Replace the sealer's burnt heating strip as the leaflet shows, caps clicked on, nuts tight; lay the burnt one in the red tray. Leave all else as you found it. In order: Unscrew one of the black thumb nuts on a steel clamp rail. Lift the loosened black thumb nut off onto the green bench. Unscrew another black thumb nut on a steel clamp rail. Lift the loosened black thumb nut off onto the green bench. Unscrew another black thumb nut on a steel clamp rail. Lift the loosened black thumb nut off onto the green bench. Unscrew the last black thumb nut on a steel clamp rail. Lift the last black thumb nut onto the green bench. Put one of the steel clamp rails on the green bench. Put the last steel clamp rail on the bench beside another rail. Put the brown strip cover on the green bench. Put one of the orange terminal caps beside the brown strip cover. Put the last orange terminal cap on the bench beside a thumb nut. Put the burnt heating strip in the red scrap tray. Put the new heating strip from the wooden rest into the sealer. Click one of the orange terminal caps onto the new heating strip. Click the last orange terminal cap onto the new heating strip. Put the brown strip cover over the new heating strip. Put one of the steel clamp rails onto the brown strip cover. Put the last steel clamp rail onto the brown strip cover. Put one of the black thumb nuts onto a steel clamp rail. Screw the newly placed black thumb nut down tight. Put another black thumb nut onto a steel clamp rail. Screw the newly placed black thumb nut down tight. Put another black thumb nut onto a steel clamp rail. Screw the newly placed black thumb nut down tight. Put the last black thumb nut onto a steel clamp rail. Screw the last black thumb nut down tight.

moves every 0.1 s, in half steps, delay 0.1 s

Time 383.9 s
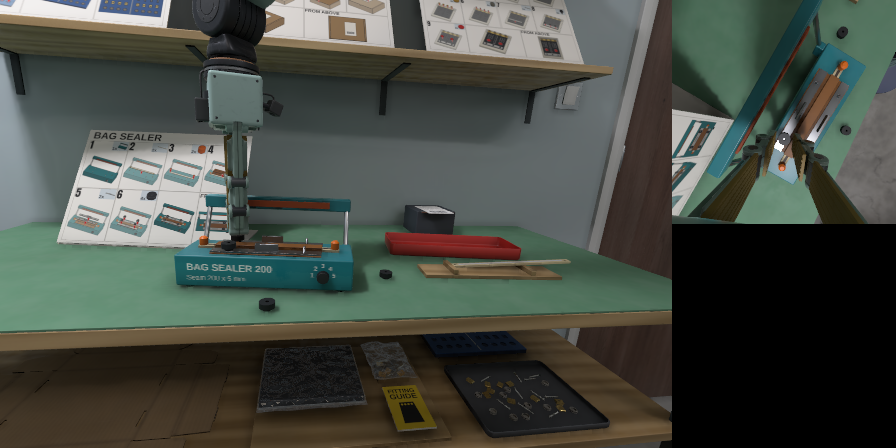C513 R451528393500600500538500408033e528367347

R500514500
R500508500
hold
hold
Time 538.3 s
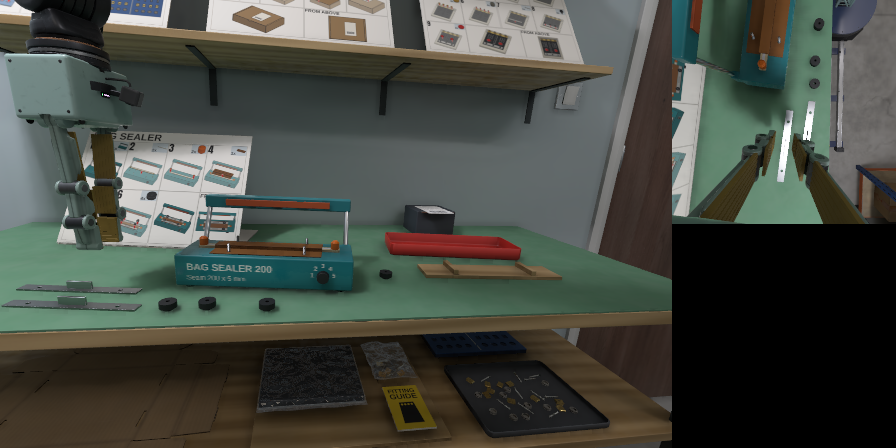C513 R401531371502600500500500400034e499390336

R461540490
R480534496
R492524500
R498512501
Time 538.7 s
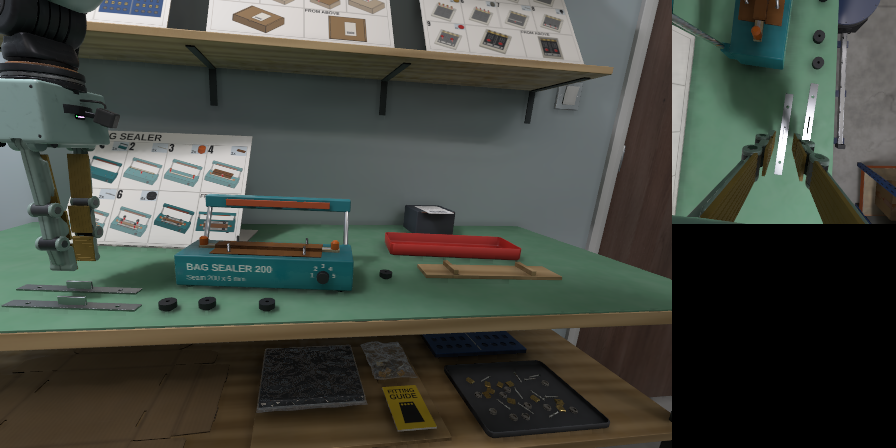C513 R394538369501600500501500400034e492398335

hold
hold
hold
R500514500500500500486
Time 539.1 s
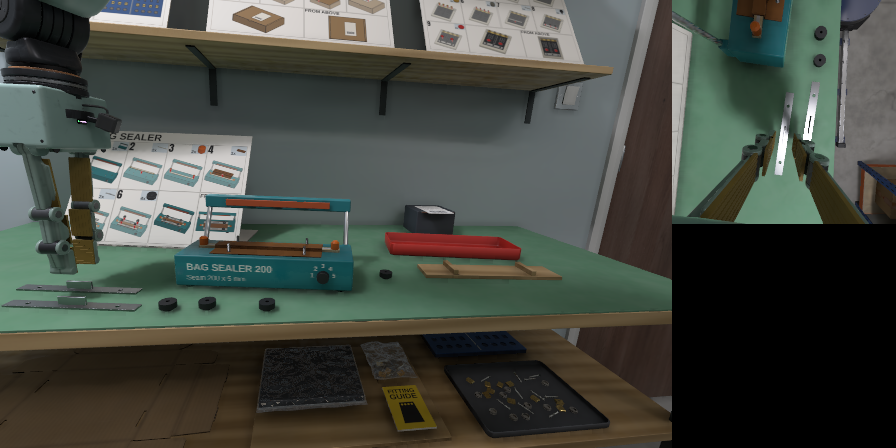C513 R394539369500600500501500400034e492398336

R500526500
R500532500
R501526498
R500518500
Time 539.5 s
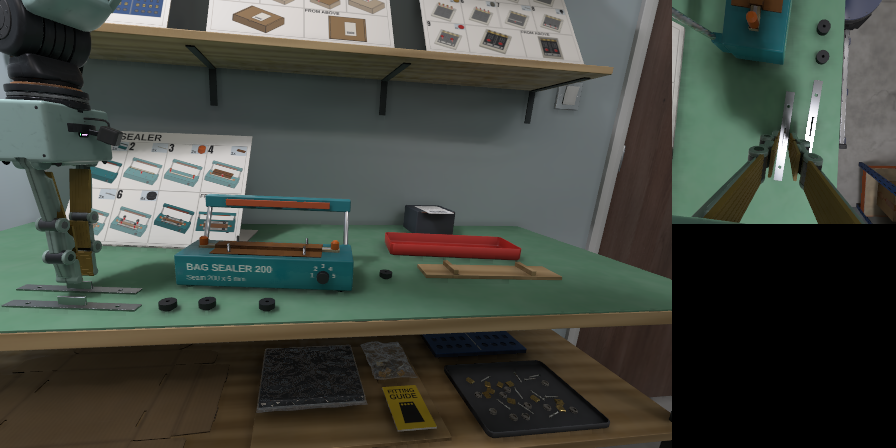C513 R394544369500600500500500400020e491401336

R500514500
hold
hold
R500500500
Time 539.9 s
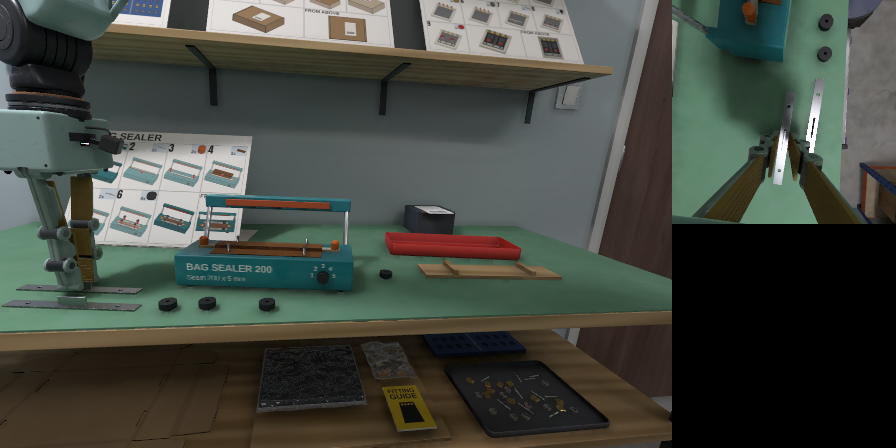C513 R394547369500600500500500400020e490402336

hold
R500500500500502500480
hold
hold
hold
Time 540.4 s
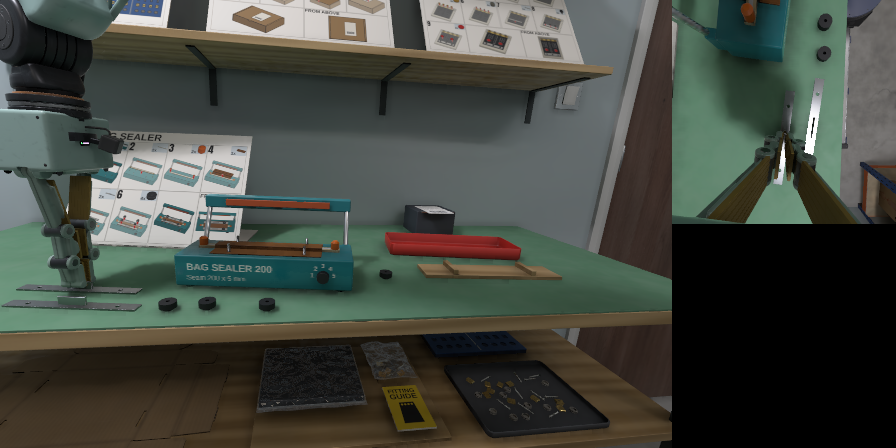C513 R394547369500600500500500400003e490402336

hold
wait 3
R500488500
R502470501
R509448497
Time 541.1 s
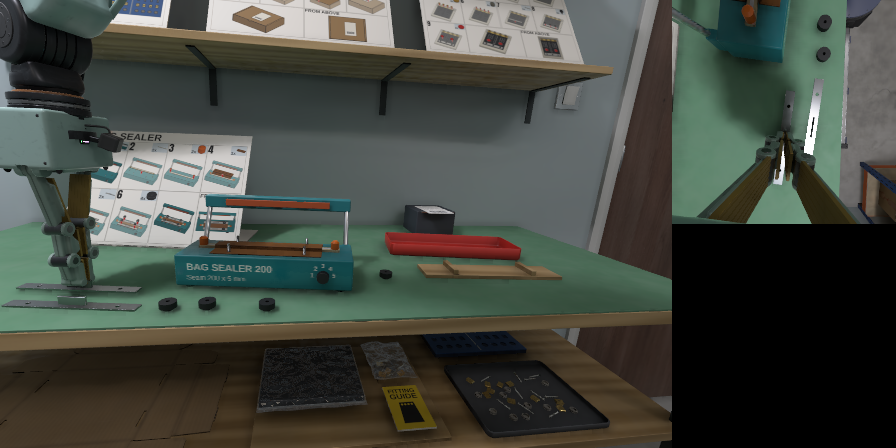C513 R394545369500600500500500400003e490401336

R521434494
R547430489
R572432489
R590442492
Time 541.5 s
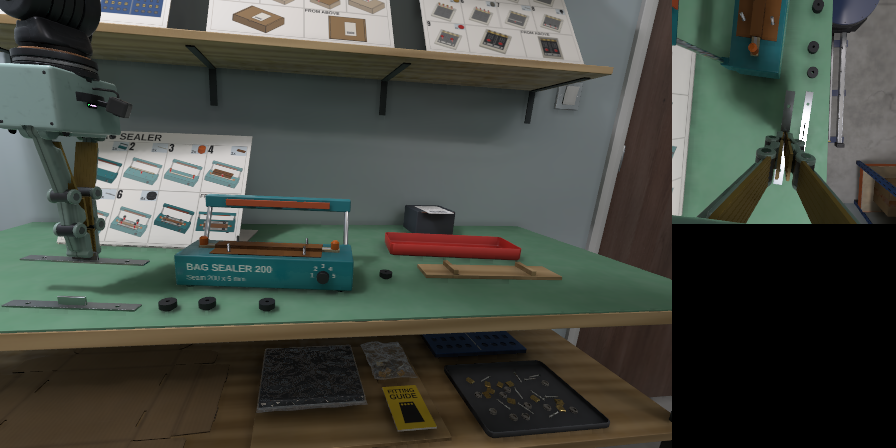C513 R401532367499600500500500400003e497391334

R597454498
R603468506
R604474515
R603482525
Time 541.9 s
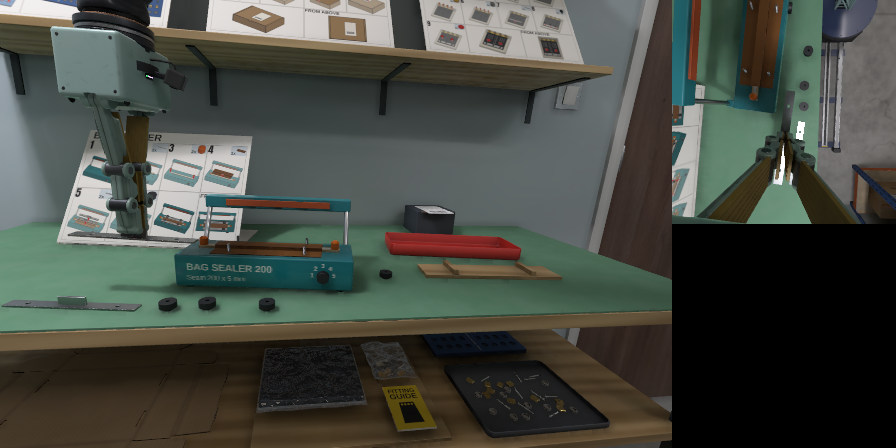C513 R422523368498600500500500400003e513373332

R600488535
R600492543
R596496550
R592500555
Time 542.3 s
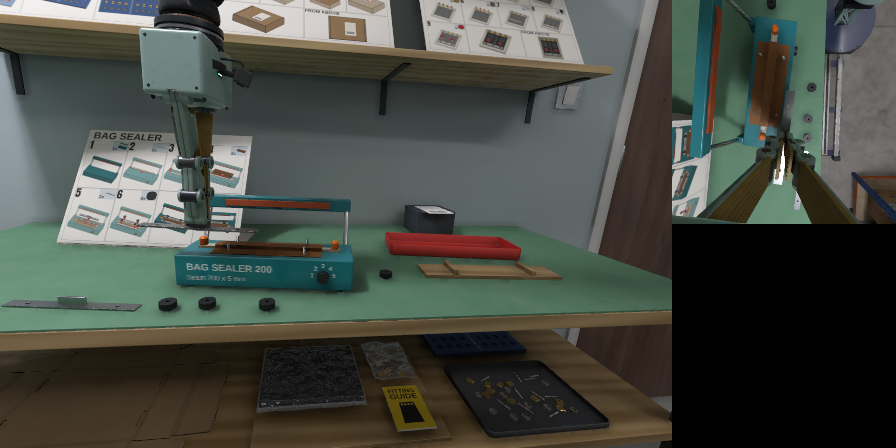C513 R444520376498600500500500400003e527363335

R586504560
R575508556
R563512553
R548518542
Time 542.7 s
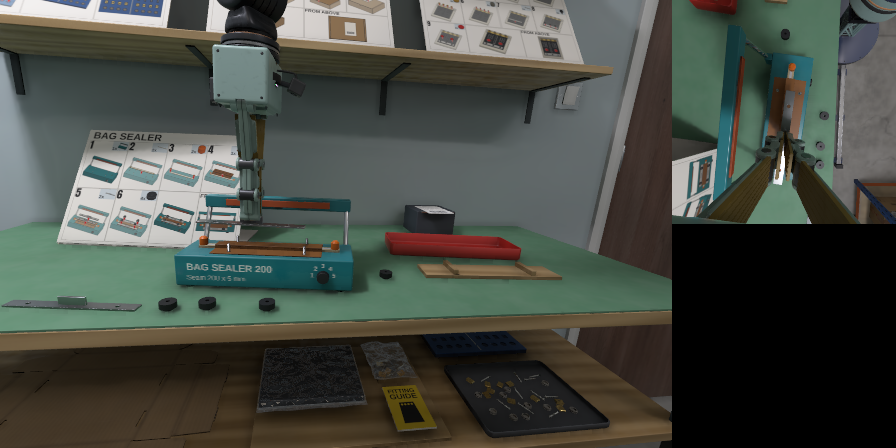C513 R461521387498600499500499400003e537359341

R532520531
R516522515
R506520506
hold
